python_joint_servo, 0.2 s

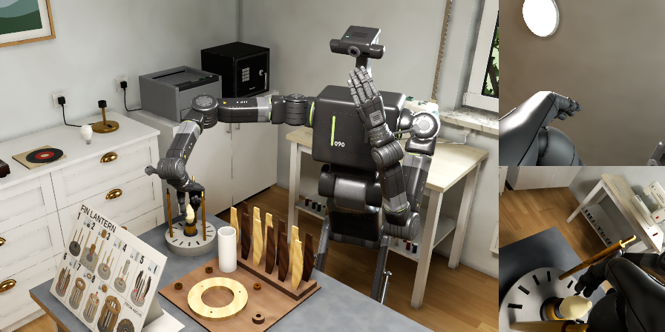R joints 95 66 -113 77 -74 104 10, 361 -486 974, 8 7 -99, -100 4 -7, 40, tips 15 19 124, 24 74 126, 6 74 125, -10 40 66, -22 39 59. L joints 29 -1 -18 136 -60 24 -168, 221 38 1453, -58 -62 53, -65 -4 -76, 96, tips 15 12 123, 21 -106 124, 4 -106 125, -13 -107 122, -28 -104 102. Torso joints 381. Base. Camera 1668 295 1885, -83 -35 -44, -39 92 0
right.servo_j([1.656, 1.149, -1.974, 1.338, -1.286, 1.812, 0.178])
right.gripper.move(0.040)
right.move_thumb(0.015, 0.019, 0.124)
right.move_index(0.024, 0.074, 0.126)
right.move_middle(0.006, 0.074, 0.125)
right.move_ring(-0.010, 0.040, 0.066)
right.move_little(-0.022, 0.039, 0.059)
left.servo_j([0.499, -0.025, -0.312, 2.370, -1.039, 0.427, -2.937])
left.gripper.move(0.096)
left.move_thumb(0.015, 0.012, 0.123)
left.move_index(0.021, -0.106, 0.124)
left.move_middle(0.004, -0.106, 0.125)
left.move_ring(-0.013, -0.107, 0.122)
left.move_little(-0.028, -0.104, 0.102)
torso.move(0.381)
base.move(0.000, 0.000, 0.000)

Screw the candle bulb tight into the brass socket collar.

right.servo_j([1.659, 1.152, -1.973, 1.341, -1.285, 1.815, 0.183])
right.move_thumb(0.015, 0.018, 0.124)
right.move_middle(0.006, 0.075, 0.125)
